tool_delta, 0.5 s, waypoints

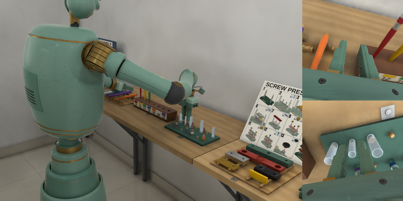R 184 598 1450, 0 100 0, 62 0 -78, 20. L -121 541 1769, 73 37 58, 62 0 -78, 22. Base. Camera 647, 0 33 94, 100 -1 0

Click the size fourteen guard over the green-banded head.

R500500500500500499480 L500500500500499500500 B500501500
